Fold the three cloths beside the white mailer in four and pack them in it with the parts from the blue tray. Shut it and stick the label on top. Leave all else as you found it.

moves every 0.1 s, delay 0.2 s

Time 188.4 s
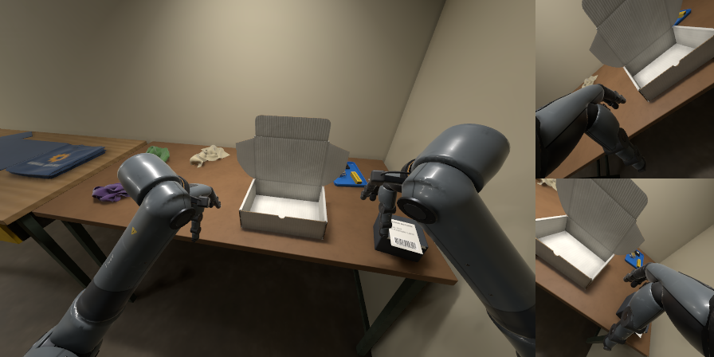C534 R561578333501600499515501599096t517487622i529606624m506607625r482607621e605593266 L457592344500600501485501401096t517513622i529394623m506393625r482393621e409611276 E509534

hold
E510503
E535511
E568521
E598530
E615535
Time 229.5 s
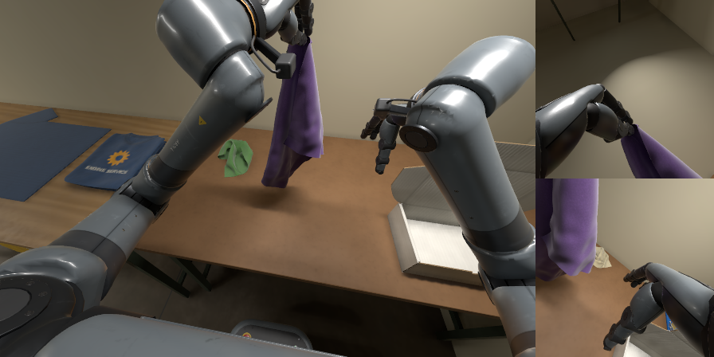C549 R560572337501600499514501599096t517487622i529606623m506607625r482607621e604588270 L514520358545557569469582452000t518463625i524448625m506449626r487453621e431586310 E509549

hold
hold
hold
hold
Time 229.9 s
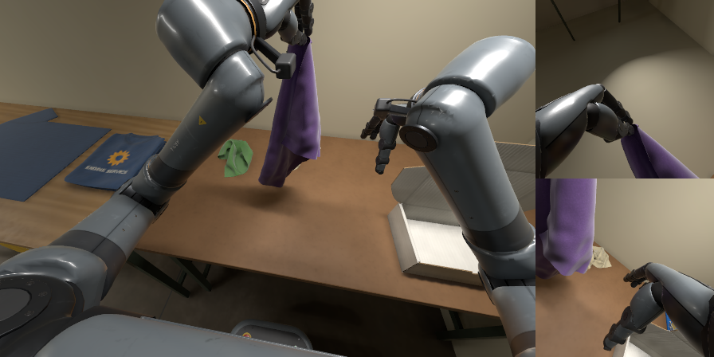C549 R560572337501600499514501599096t517487622i529606623m506607625r482607621e604588270 L514520358545557569469582452000t518463625i524448625m506449626r487453621e431586310 E509549

hold
hold
hold
hold
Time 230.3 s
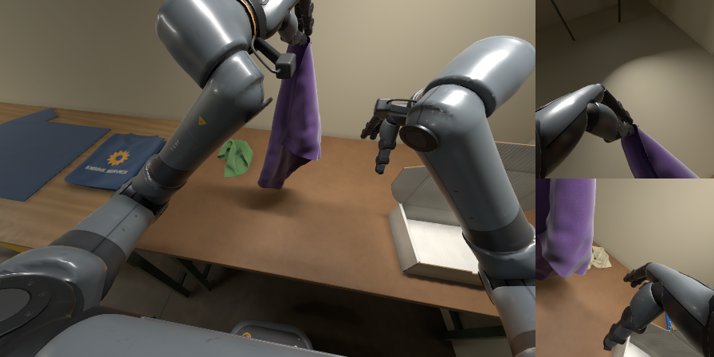C549 R560572337501600499514501599096t517487622i529606623m506607625r482607621e604588270 L514520358545557569469582452000t518463625i524448625m506449626r487453621e431586310 E509549

hold
hold
hold
hold
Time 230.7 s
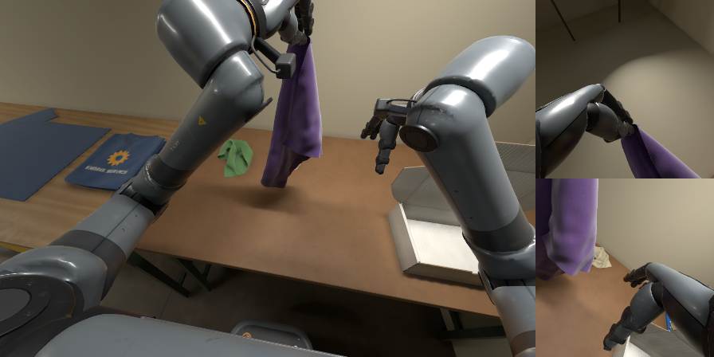C549 R560572337501600499514501599096t517487622i529606623m506607625r482607621e604588270 L514520358545557569469582452000t518463625i524448625m506449626r487453621e431586310 E509549

hold
hold
hold
hold
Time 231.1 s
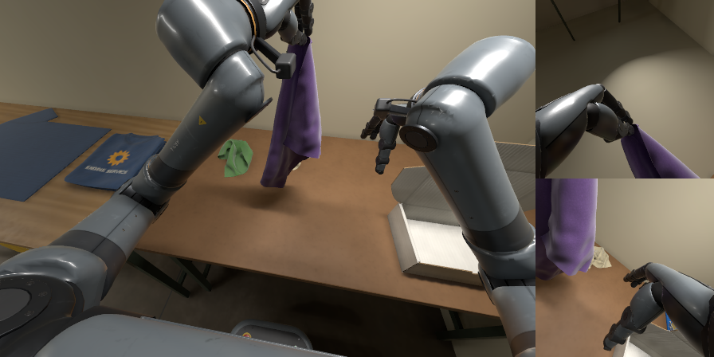C549 R560572337501600499514501599096t517487622i529606623m506607625r482607621e604588270 L514520358545557569469582452000t518463625i524448625m506449626r487453621e431586310 E509549

hold
hold
hold
hold
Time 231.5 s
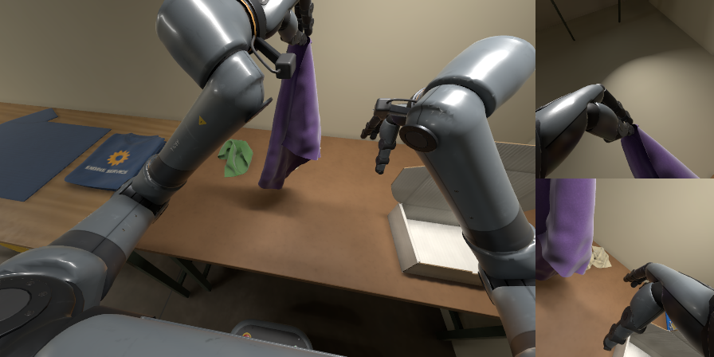C549 R560572337501600499514501599096t517487622i529606623m506607625r482607621e604588270 L514520358545557569469582452000t518463625i524448625m506449626r487453621e431586310 E509549

hold
hold
hold
hold
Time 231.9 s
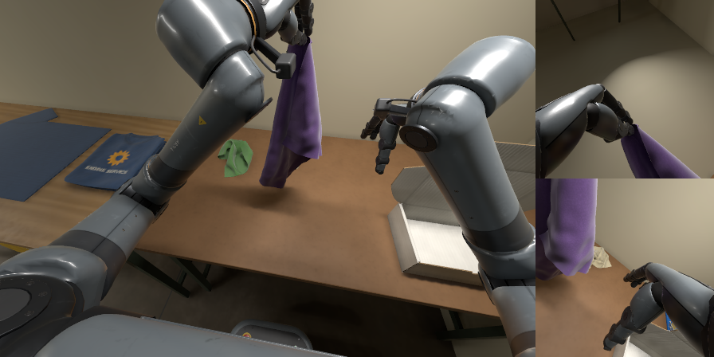C549 R560572337501600499514501599096t517487622i529606623m506607625r482607621e604588270 L514520358545557569469582452000t518463625i524448625m506449626r487453621e431586310 E509549

hold
hold
hold
hold
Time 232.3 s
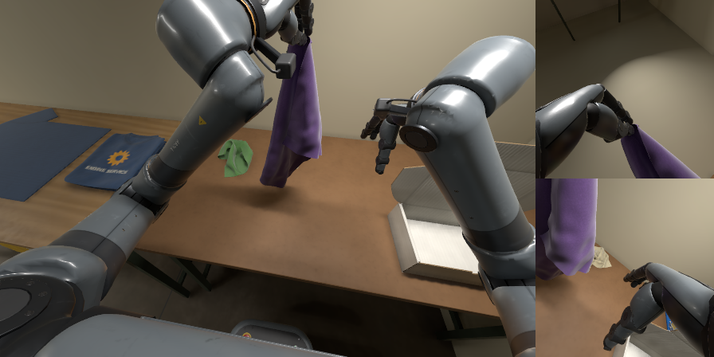C549 R560572337501600499514501599096t517487622i529606623m506607625r482607621e604588270 L514520358545557569469582452000t518463625i524448625m506449626r487453621e431586310 E509549

hold
hold
hold
hold
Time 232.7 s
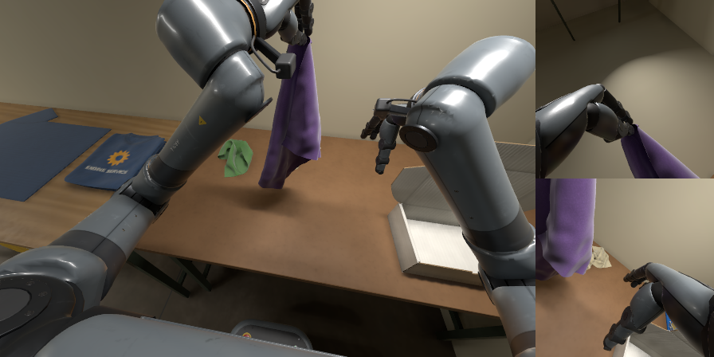C549 R560572337501600499514501599096t517487622i529606623m506607625r482607621e604588270 L514520358545557569469582452000t518463625i524448625m506449626r487453621e431586310 E509549

hold
hold
hold
hold
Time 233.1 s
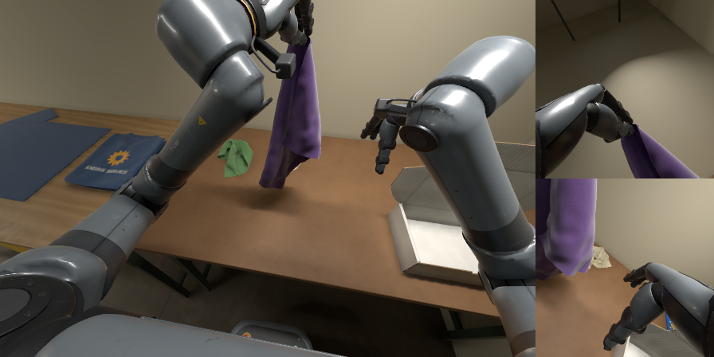C549 R560572337501600499514501599096t517487622i529606623m506607625r482607621e604588270 L514520358545557569469582452000t518463625i524448625m506449626r487453621e431586310 E509549

hold
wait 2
R498504501501500503500e501503496
R495509503501500507500e503505491
R492514504502500511500e504509485
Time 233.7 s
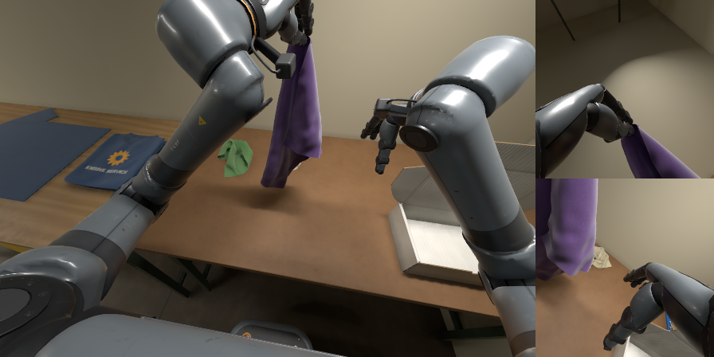C549 R560573337500600499514501599096t517487622i529606623m506607625r482607621e604588270 L514520358545557569469582452000t518463625i524448625m506449626r487453621e431586310 E509549

R490518505502500515500e500516481
R489520506502500516500
R488520507503500516500
R488521507503500516500
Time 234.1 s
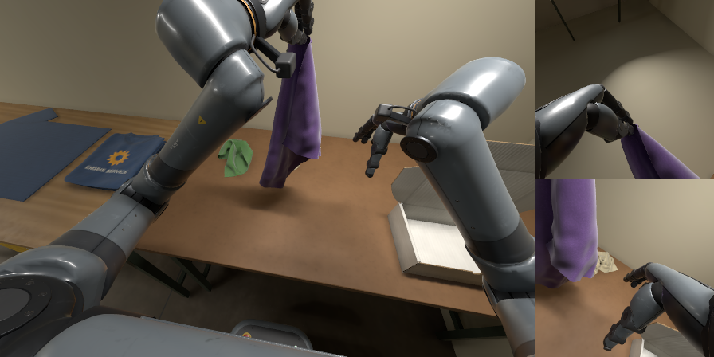C549 R555580339479598502514501599096t517487622i529606623m506607625r482607621e604594263 L514520358545557569469582452000t518463625i524448625m506449626r487453621e431585310 E509549

R489521506503500516500
R489521506503500516500
R488521506503500516500
R488521506502501516500
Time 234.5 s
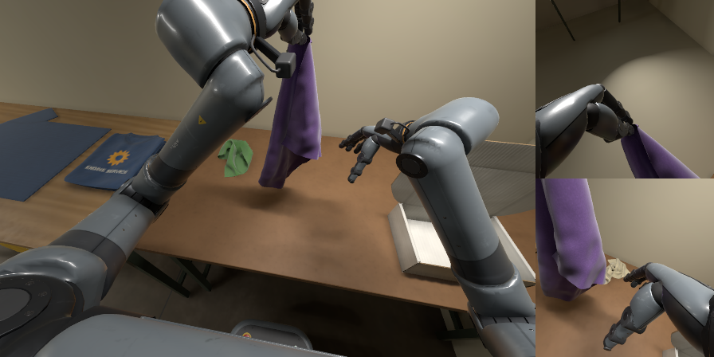C549 R550588342459591505514500599096t517487622i529606623m506607625r482607621e599605254 L514520358545557569469582452000t518463625i524448625m506449626r487453621e431585310 E509549

R489521506502501515500
R488521506503500515500
R488522506503500516500
R488522506503500516500
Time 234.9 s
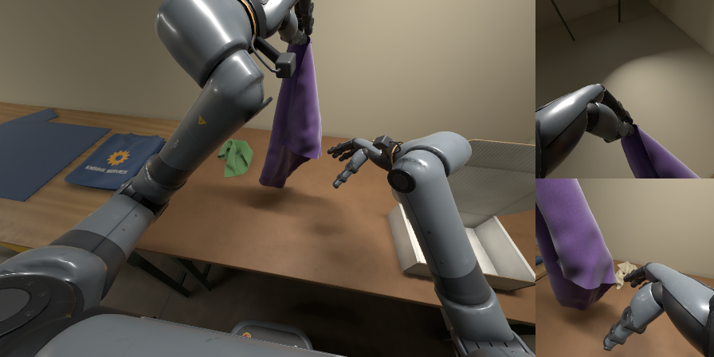C549 R544596345439579508514501599096t517487622i529606623m506607625r482607621e592612245 L514520358545557569469582452000t518463625i524448625m506449626r487453621e431585310 E509549

R488521506503500516500
R490517505502500513500
R493513503501501509500
R497507502
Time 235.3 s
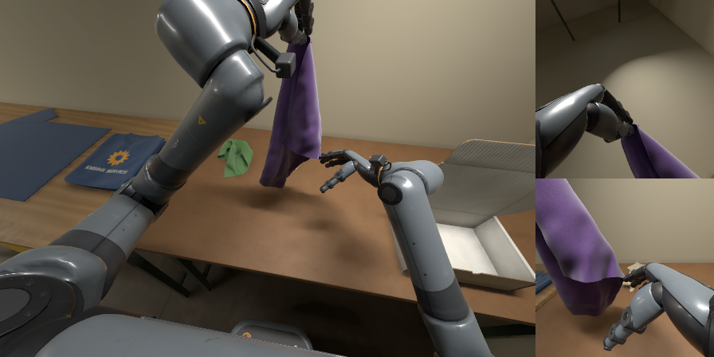C549 R537606348421561511513500599096t517487622i529606623m506607625r482607621e584618238 L514520358545557569469582452000t518463625i524448625m506449626r487453621e431585310 E509549

R499502500
hold
hold
hold
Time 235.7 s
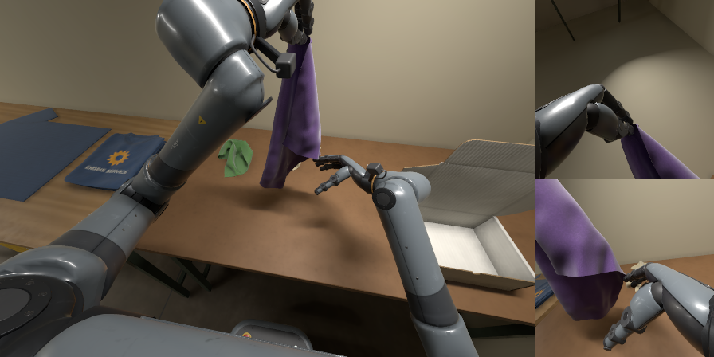C549 R536607348419558512514500599096t517487622i529606623m506607625r482607621e582618237 L514520358545557569469582452000t518463625i524448625m506449626r487453621e431585310 E509549

hold
hold
R500500500
hold
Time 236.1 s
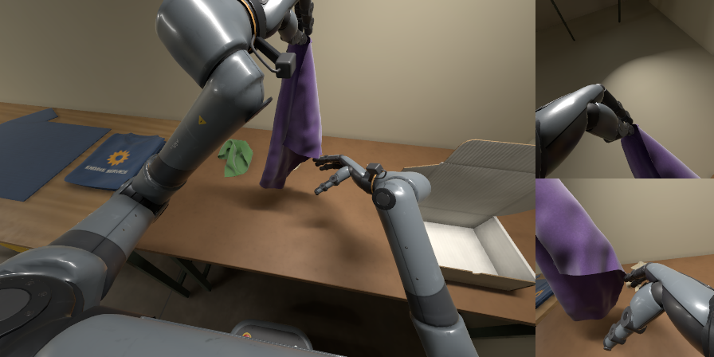C549 R536607348419558512514500599096t517487622i529606623m506607625r482607621e582618237 L514520358545557569469582452000t518463625i524448625m506449626r487453621e431585310 E509549

hold
R498504503
R495510508500499501500
R491517514
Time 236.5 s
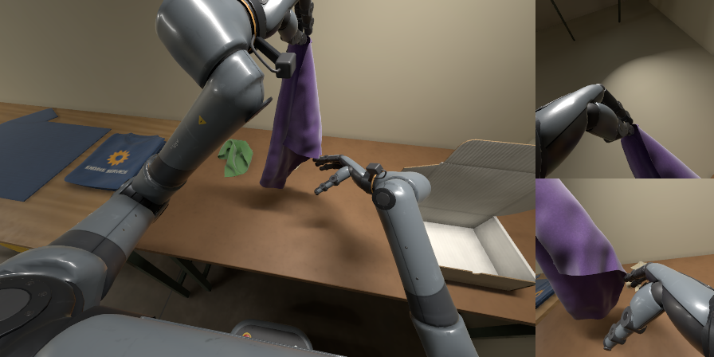C549 R536607349419558512514500599096t517487622i529606623m506607625r482607621e582619237 L514520358545557569469582452000t518463625i524448625m506449626r487453621e431585310 E509549

R487523519
R483524519
R479521516
R476516511
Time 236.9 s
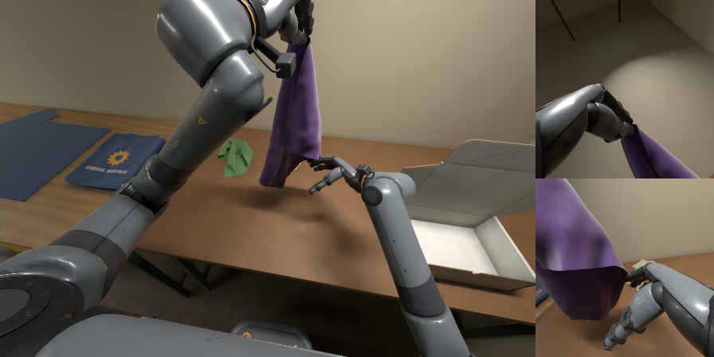C549 R531617356418557510513500599096t517487622i529606623m506607625r482607621e579619241 L514520358545557569469582452000t518463625i524448625m506449626r487453621e431585310 E509549

R474512507
R471509505
R468507504
R470505504e493500507
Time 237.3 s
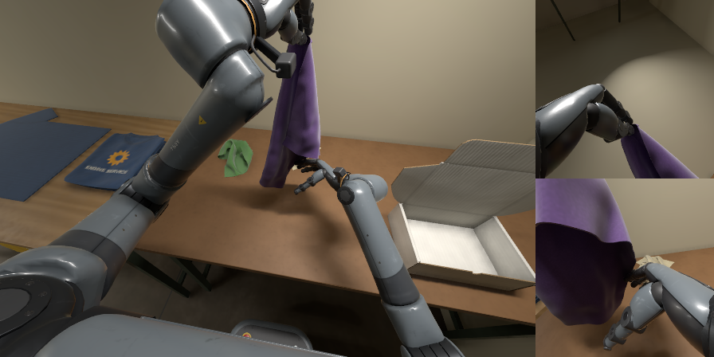C549 R521622359418557511513500599096t517487622i529606623m506607625r482607621e572620245 L514520358545557569469582452000t518463625i524448625m506449626r487453621e431585310 E509549

R476503503e500498508
R485501502
hold
hold
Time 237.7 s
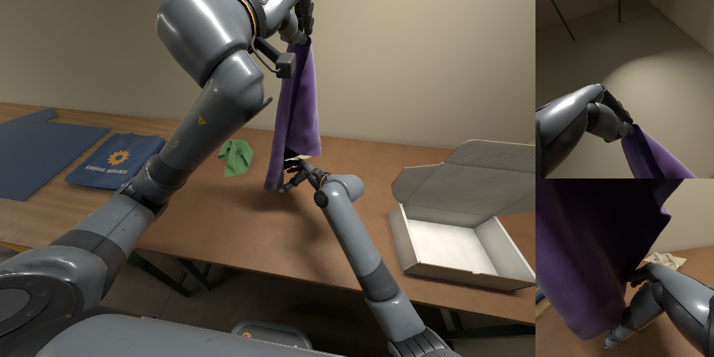C549 R509624361419557511514500599096t517487622i529606623m506607625r482607621e570620248 L514520358545557569469582452000t518463625i524448625m506449626r487453621e431585310 E509549

hold
hold
hold
Rt500504501i500496501m500495500r500495500
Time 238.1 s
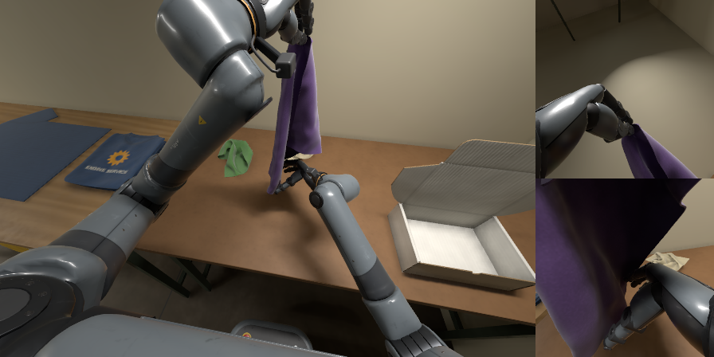C549 R509624361419557511514500599096t517487622i529606623m506607625r482607621e569620248 L514520358545557569469582452000t518463625i524448625m506449626r487453621e431585310 E509549

hold
Ri500496501m500495500r500495500
Rt500506501i499494500m500495500r500495500
Rt500508501m500495500r500495500
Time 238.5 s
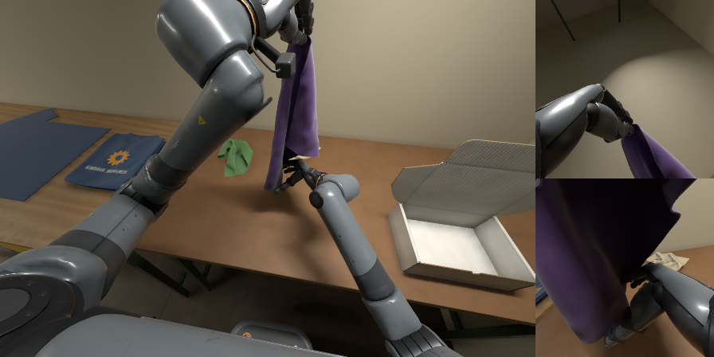C549 R509624361419557511514500599095t517491623i529602625m506603625r482602621e569620248 L514520358545557569469582452000t518463625i524448625m506449626r487453621e431585310 E509549

Ri500496500m500495500r500495500
Rt500504500i500495500m500495500r500495500
Rt500503500i499495500m500495500r500495500
Rt500503500i500495500m500495500r500495500
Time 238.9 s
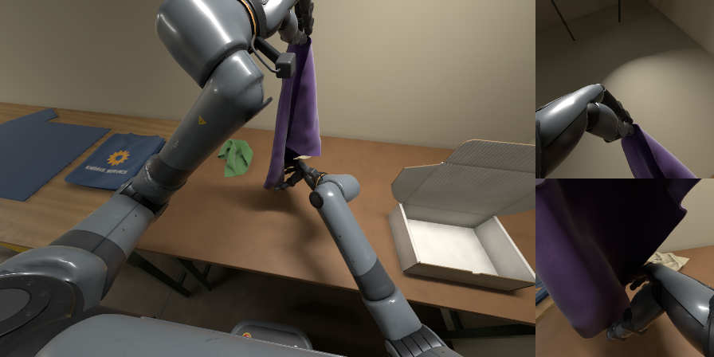C549 R509624361419557511514500599080t517499624i528595625m506596625r483595621e569620248 L514520358545557569469582452000t518463625i524448625m506449626r487453621e431585310 E509549

Rt500504500i500495500m500495500r500495500
Ri500495500m500495500r500495500
Rt500503500i500495500m500495500r500495500
Rt499503500i500495500m500495500r500495500
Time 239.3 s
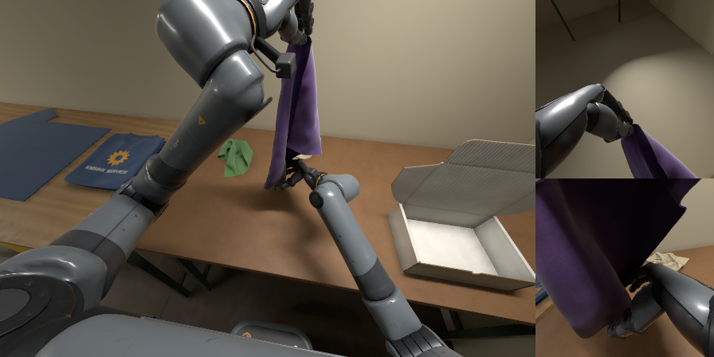C549 R509624361419557511514500599069t517503624i527588625m506589625r484589621e569620248 L514520358545557569469582452000t518463625i524448625m506449626r487453621e431585310 E509549

Rt499503500i500495500m500495500r500495500
Rt500504500i500495500m500495500r500495500
Ri500495500m500495500r500495500
Rt500504500i500495500m500495500r500495500
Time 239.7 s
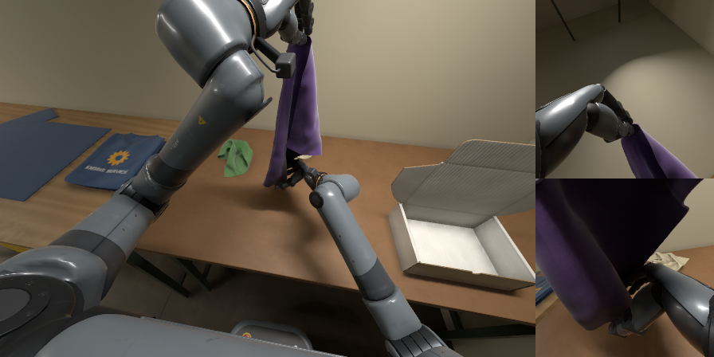C549 R509624361419557511514500599059t517507624i527582625m506583625r484582621e569620248 L514520358545557569469582452000t518463625i524448625m506449626r487453621e431585310 E509549

Rt500504500i500495500m500495500r500495500
Rt500504500i500495500m500495500r500495500
Rt500504500i500495500m500495500r500495500
Rt500505500i500495500m500495500r500495500
